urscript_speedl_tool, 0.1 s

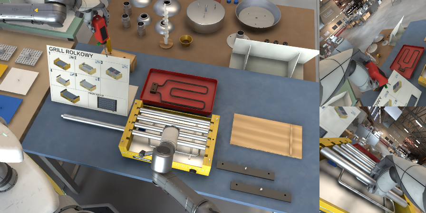R -6 1167 586, 8 96 27, 24 -28 93, 23, tips 15 30 134, 24 69 135, 7 70 135, -12 69 132. L -271 801 902, 0 100 0, -66 0 -75, 36, tips 14 -24 134, 26 -75 135, 7 -76 135, -11 -47 60. Base. Camera 1280, -3 84 54, 100 4 0

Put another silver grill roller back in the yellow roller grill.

speedl(in_tool([0.002, 0.003, -0.010, 0.00, 0.00, 0.00]), a=5) # right
rq_move(178) # right
set_thumb([-0.005, -0.010, -0.001]) # right
set_index([0.000, 0.012, 0.000]) # right
set_middle([0.000, 0.014, -0.001]) # right
set_ring([0.000, 0.000, 0.000]) # right
speedl(in_tool([0.000, 0.000, 0.000, 0.00, 0.00, 0.00]), a=5) # left
rq_move(204) # left
set_thumb([0.000, 0.000, 0.000]) # left
set_index([0.000, 0.000, 0.000]) # left
set_middle([0.000, 0.000, 0.000]) # left
set_ring([0.000, 0.000, 0.000]) # left
set_base([0.000, 0.000, 0.00])
